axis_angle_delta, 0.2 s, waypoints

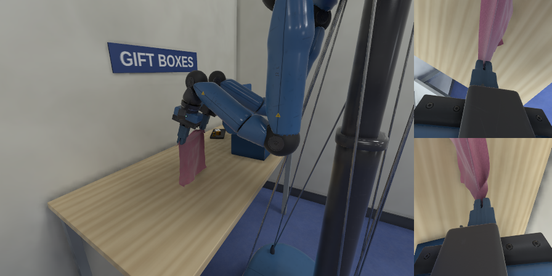R 467 37 242, 33 8 -94, 91 21 34, 2. L 419 238 242, 33 8 -94, -92 -21 -34, 2. Base. Camera -65 743 471, 56 -77 -31, -82 -57 -4

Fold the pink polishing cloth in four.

right position: 2.1 1.5 2.6; rotation: 0.18 -0.94 0.30 5.2; gripper: 0.5
left position: 1.4 1.6 2.6; rotation: 0.20 -0.92 0.34 5.4; gripper: 0.0
base: 0.0 0.0 0.0
